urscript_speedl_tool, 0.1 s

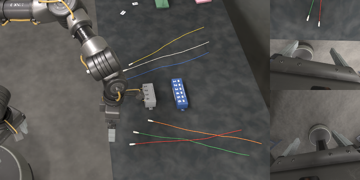R -351 1047 636, 0 100 0, -51 0 -86, 110. L -48 1126 765, -3 99 -10, -4 -10 -99, 110. Camera 1229, 2 78 63, 100 -2 0

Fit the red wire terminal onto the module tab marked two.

speedl(in_tool([0.000, 0.000, 0.000, 0.00, 0.00, 0.00]), a=5) # right
rq_move(0) # right
speedl(in_tool([0.073, -0.024, -0.057, 0.23, 0.29, -0.08]), a=5) # left
rq_move(0) # left
